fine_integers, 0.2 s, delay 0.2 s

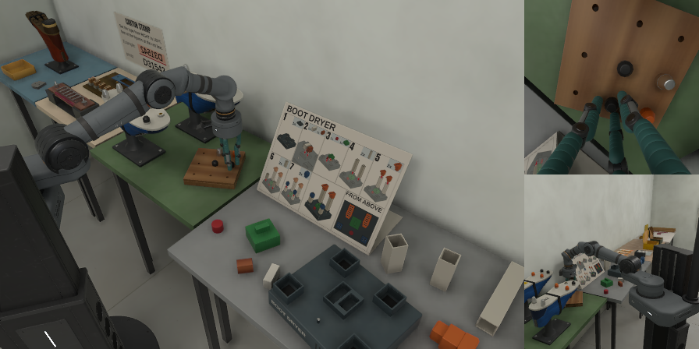R 295 -609 44, -1 0 -100, 81 59 -1, 29. Base. Camera -899 -469 992, 75 -16 -65, -24 -97 -4
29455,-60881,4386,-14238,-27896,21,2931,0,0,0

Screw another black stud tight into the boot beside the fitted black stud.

29445,-60854,4367,-14230,-27922,44,1866,-5,5,0
